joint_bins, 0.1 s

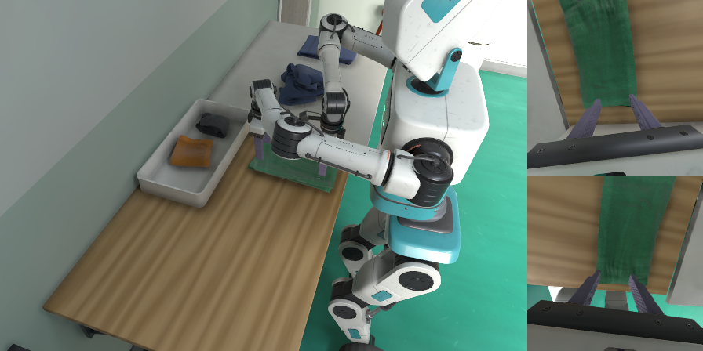R joints 98 21 -106 128 -90 81 109, 282 -77 865, -1 -10 -99, -7 -99 10, 66. L joints 94 -3 -105 64 -76 70 61, 498 -93 865, 0 -15 -99, 6 99 -15, 66. Torso joints 341. Base. Camera 242 941 1788, 17 -69 -70, -96 -26 3

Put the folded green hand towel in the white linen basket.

127 125 128 125 129 129 127 132 129 128 126 128 130 128 126 132 128 128 128 128
